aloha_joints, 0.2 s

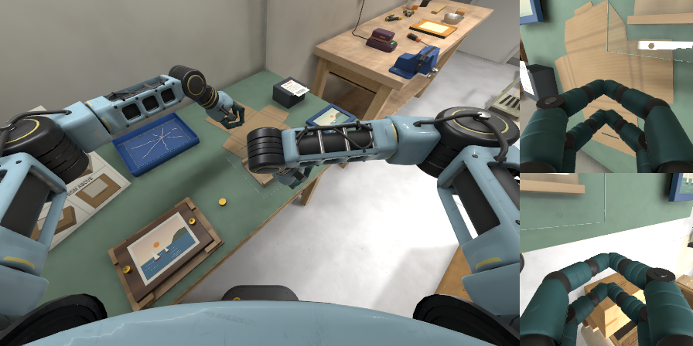R joints 86 22 -96 115 62 -112 139, 430 -108 141, 36 -44 -82, 53 -62 57, 0, tips 19 -2 130, 19 7 131, -19 5 131, -19 -4 131. L joints 83 30 -89 70 92 -52 -13, 654 80 140, 37 -44 -82, -53 62 -57, 0, tips 19 2 129, 19 -7 131, -19 -5 131, -19 4 131. Torso joints 768. Base. Head 0 55. Camera 126 0 577, 57 0 -82, 0 -100 0
[1.451, 0.526, -1.549, 1.220, 1.614, -0.902, -0.220, 0.00, 0.019, 0.002, 0.129, 0.019, -0.007, 0.131, -0.019, -0.005, 0.131, -0.019, 0.004, 0.131, 1.500, 0.390, -1.679, 2.003, 1.074, -1.962, 2.432, 0.00, 0.019, -0.002, 0.130, 0.019, 0.007, 0.131, -0.019, 0.005, 0.131, -0.019, -0.004, 0.131, 0.768, 0.000, 0.000, 0.000, 0.001, 0.961]

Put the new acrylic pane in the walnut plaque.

[1.355, 0.490, -1.566, 1.135, 1.606, -0.812, -0.288, 0.00, 0.018, -0.027, 0.107, 0.019, 0.036, 0.091, -0.019, 0.039, 0.089, -0.019, -0.038, 0.089, 1.505, 0.339, -1.854, 1.934, 1.041, -1.807, 2.499, 0.00, 0.019, 0.027, 0.107, 0.019, -0.037, 0.091, -0.019, -0.037, 0.091, -0.019, 0.038, 0.090, 0.767, 0.000, 0.000, 0.000, 0.002, 0.959]
